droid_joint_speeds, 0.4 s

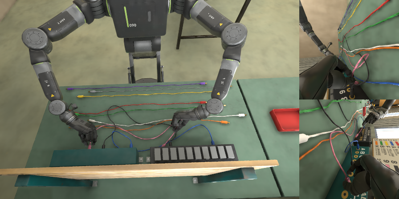R joints 89 47 -122 70 3 23 24, 631 -277 61, 72 1 -69, -1 100 1, 9, tips 15 30 124, 15 64 125, 6 43 74, -10 41 66, -21 39 60. L joints 89 36 -123 64 -2 48 16, 587 149 69, 59 -42 -69, 56 83 -2, 0, tips 17 -41 126, 20 -53 126, 6 -45 63, -10 -43 56, -22 -42 51. Torso joints 327. Base. Camera 832 32 809, -50 -1 -87, 4 100 -3

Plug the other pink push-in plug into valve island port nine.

[0.00, 0.00, 0.00, 0.00, 0.00, 0.00, 0.00, 0.90, 0.000, 0.000, 0.000, 0.000, 0.000, 0.000, 0.000, 0.000, 0.000, 0.000, 0.000, 0.000, 0.000, 0.000, 0.000, 0.27, 0.16, -0.08, 0.60, -0.03, -0.53, 0.27, 1.00, 0.000, 0.000, 0.000, 0.000, 0.000, 0.000, 0.000, 0.000, 0.000, 0.000, 0.000, 0.000, 0.000, 0.000, 0.000, 0.000, 0.000, 0.000, 0.000]
